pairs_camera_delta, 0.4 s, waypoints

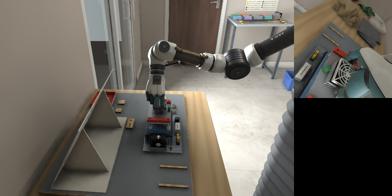R 54 39 895, 2 85 52, -10 52 -85, 50, tips 15 14 124, 23 79 125, 6 79 125, -10 43 56, -22 41 51. Base. Camera 1466, -2 -85 -52

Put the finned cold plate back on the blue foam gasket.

position x=+0 y=+7 z=+4 rotation rx=+0.1 ry=-0.1 rz=+0.1 grip=-15 thumb thumb_x=+3 thumb_y=+36 thumb_z=-10 index index_x=-1 index_y=-19 index_z=-4 middle middle_x=-1 middle_y=-19 middle_z=-5 ring ring_x=+0 ring_y=+0 ring_z=+0 little little_x=+0 little_y=+0 little_z=+0 | base forward=+0 left=+0 turn_left=+0.0
